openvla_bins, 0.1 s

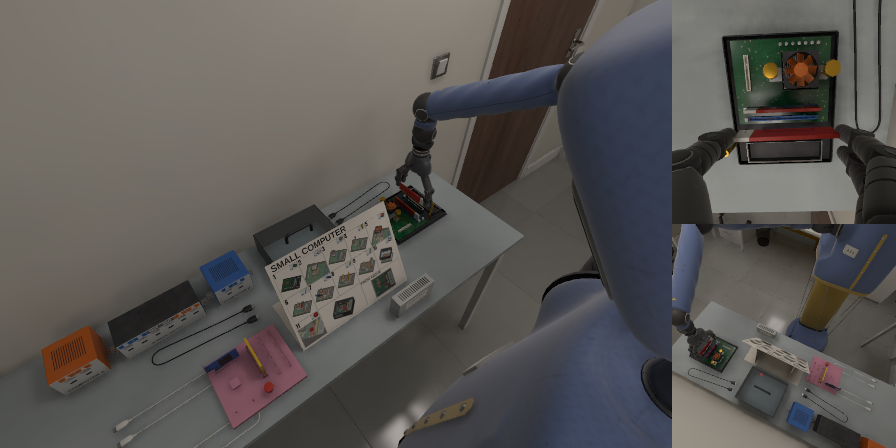R 298 -125 1399, 3 68 73, -51 -62 60, 130, tips 0 -73 176, 15 76 178, -15 84 178. Base. Camera 1065, -3 -67 -74

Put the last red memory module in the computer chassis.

128 133 135 128 128 128 194 128 128 128 128 128 128 128 128 128 128 128 128
